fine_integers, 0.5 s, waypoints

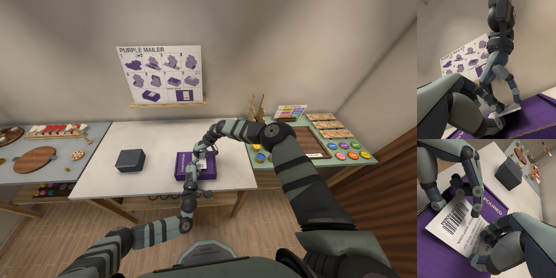R 570 -22 88, -7 -12 -99, 24 96 -13, 30, tips 13 18 104, 18 61 105, 4 60 105, -11 61 103. L 512 -1 102, 77 -36 -52, -61 -23 -76, 20, tips 12 -14 104, 13 -57 106, 5 -37 61, -8 -34 55. Base. Camera 131 -9 726, 66 -8 -75, -11 -99 0
56953,-2164,8773,-3743,-30621,1956,2984,1260,1779,10392,1764,6079,10538,366,5965,10490,-1058,6099,10251,51249,-108,10219,-18036,17252,-13309,2011,1200,-1441,10381,1265,-5703,10553,534,-3721,6063,-836,-3362,5488,0,0,0

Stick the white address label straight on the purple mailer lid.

56916,-2325,8223,-3780,-30554,2100,3615,1265,1707,10479,1829,6493,10555,354,6755,10739,-1060,6092,10254,49929,-128,10349,-18060,17283,-13312,1301,1254,-2147,10474,1309,-5693,10485,532,-3669,6214,-835,-3371,5557,1,2,-1
